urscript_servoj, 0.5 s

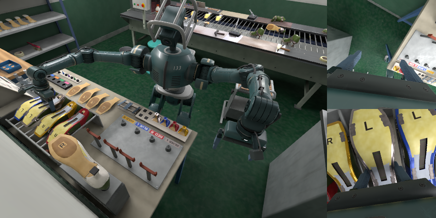R joints 105 69 -100 62 90 -86 6, 506 -583 950, 17 -8 -98, -22 -97 4, 63. L joints 133 38 -128 52 121 -104 6, 536 392 1127, 0 0 -100, 0 -100 0, 110. Torso joints 316. Base. Camera 881 250 1620, -65 -22 -72, -35 94 3
servoj([1.8355, 1.2017, -1.7424, 1.0900, 1.5624, -1.5028, 0.1031]) # right
rq_move(108) # right
servoj([2.3150, 0.6622, -2.2307, 0.8991, 2.1051, -1.8098, 0.1094]) # left
rq_move(0) # left
set_torso([0.316])
set_base([0.000, 0.000, 0.0000])

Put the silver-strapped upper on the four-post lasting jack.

servoj([1.9021, 1.1803, -1.7054, 1.0609, 1.5401, -1.5993, 0.0896]) # right
rq_move(134) # right
servoj([2.3168, 0.6667, -2.2311, 0.9043, 2.1044, -1.8084, 0.1100]) # left
set_base([0.000, 0.000, 0.0001])
